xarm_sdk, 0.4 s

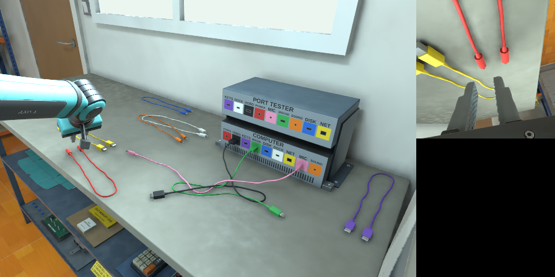R 431 330 57, 11 66 -74, -98 17 1, 22. Base. Camera 99 -491 465, 68 57 -46, 65 -76 1
arm.set_servo_cartesian([430.7, 329.8, 56.6, 179.6, 42.1, -100.4])
arm.set_gripper_position(172)
base.move(0.0, 0.0, 0.0)

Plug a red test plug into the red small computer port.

arm.set_servo_cartesian([434.1, 333.4, 27.0, 179.8, 53.7, -99.0])
